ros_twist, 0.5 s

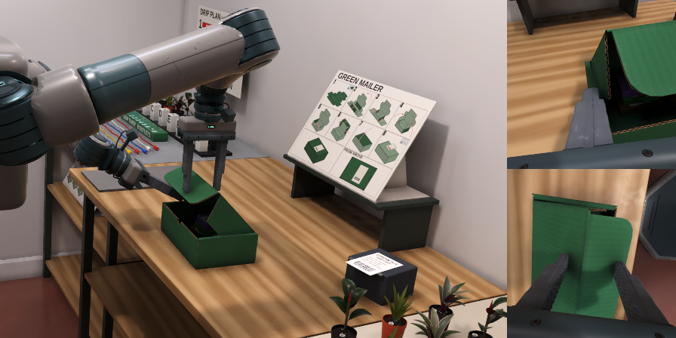R 567 64 176, 0 0 -100, -100 6 0, 66. L 587 228 91, 87 -19 -46, -18 -98 7, 0. Base. Camera -158 -1354 721, 50 82 -29, 87 -49 11

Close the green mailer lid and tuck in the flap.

right_twist: {linear: {x: 0.026, y: -0.002, z: -0.033}, angular: {x: -0.02, y: -0.26, z: 0.03}}
right_gripper: {position: 0.054}
left_twist: {linear: {x: 0.000, y: 0.000, z: 0.000}, angular: {x: 0.00, y: 0.00, z: 0.00}}
left_gripper: {position: 0.000}
cmd_vel: {linear: {x: 0.000, y: 0.000}, angular: {z: 0.000}}
